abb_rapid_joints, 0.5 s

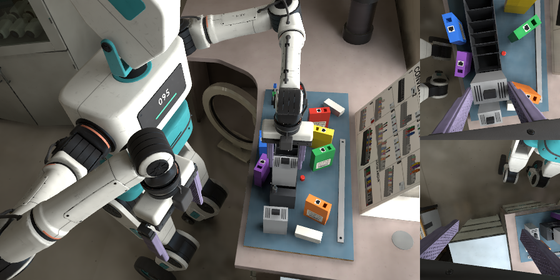R joints 139 57 -104 107 -56 108 -127, 361 -275 412, 0 0 -100, 0 100 0, 128. L joints 103 29 -102 100 100 -83 -2, 447 100 193, 0 0 -100, 95 31 0, 70. Torso joints 307. Base. Camera 658 -513 1138, -38 50 -78, 87 48 -11
T_ROB_R: MoveAbsJ [138.8,56.6,-103.8,107.1,-56.2,108.1,-127.2], vmax, fine, tool0;
T_ROB_R: g_MoveTo 128.0;
T_ROB_L: MoveAbsJ [102.8,28.6,-101.9,100.4,99.8,-82.6,-1.7], vmax, fine, tool0;
T_ROB_L: g_MoveTo 69.7;
Set_torso [307.2];
Set_base [0.0,0.0,0.0];

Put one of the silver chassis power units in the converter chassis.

T_ROB_R: MoveAbsJ [138.9,56.6,-103.8,107.2,-56.1,108.1,-127.2], vmax, fine, tool0;
T_ROB_L: MoveAbsJ [102.4,28.3,-103.6,100.6,99.2,-80.6,-1.4], vmax, fine, tool0;
T_ROB_L: g_MoveTo 55.6;
